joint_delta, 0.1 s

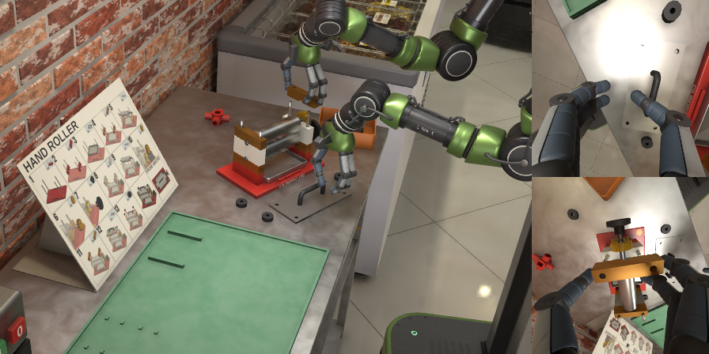R joints -20 17 98 -35 -93 -127, 581 -108 1042, 0 0 -100, -74 67 0, 73, tips 0 -42 145, 12 60 146, -12 35 147. L joints -18 -4 104 3 -65 155, 482 115 921, 3 22 -97, 78 -61 -11, 28, tips 0 23 145, 12 -22 146, -12 -22 146. Torso joints 762. Base. Camera 532 1581 1859, 6 -84 -54, -99 -11 7

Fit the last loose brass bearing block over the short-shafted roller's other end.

R501498494501510504485t500522496i500466499m500499500 L500500500500500500501t500500500i500499500m500500500 B500500500
